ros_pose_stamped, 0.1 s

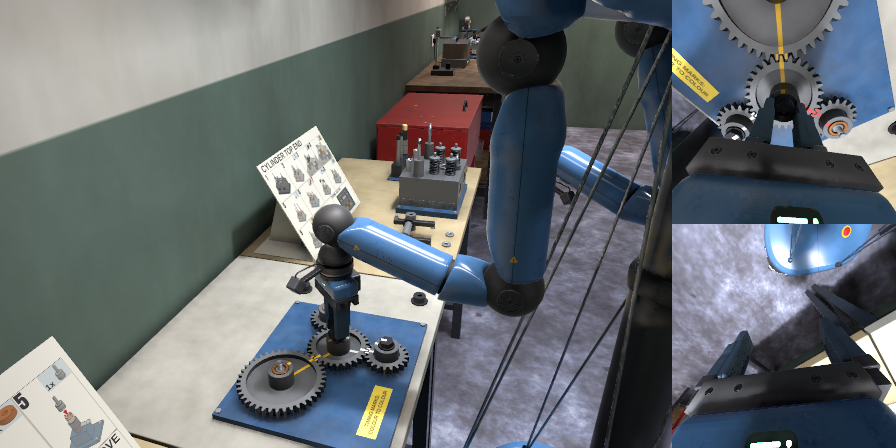R 251 -214 108, 0 0 -100, 0 100 0, 94. L 331 349 79, 0 0 -100, 97 -25 0, 29. Base. Camera -303 866 697, 70 -57 -43, -65 -76 -4
right_pose: {position: {x: 0.2511, y: -0.2142, z: 0.1081}, orientation: {x: 0.000, y: -1.000, z: 0.000, w: 0.000}}
right_gripper: {position: 0.0940}
left_pose: {position: {x: 0.3315, y: 0.3488, z: 0.0793}, orientation: {x: -0.792, y: -0.611, z: 0.000, w: 0.001}}
left_gripper: {position: 0.0286}
base: {forward: 0.0000, left: 0.0000, turn_left: 0.000}

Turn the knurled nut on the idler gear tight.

right_pose: {position: {x: 0.2510, y: -0.2145, z: 0.1081}, orientation: {x: 0.000, y: -1.000, z: 0.000, w: 0.000}}
left_pose: {position: {x: 0.3313, y: 0.3484, z: 0.0790}, orientation: {x: -0.916, y: -0.402, z: 0.002, w: 0.000}}
left_gripper: {position: 0.0186}
base: {forward: -0.0001, left: 0.0001, turn_left: 0.000}
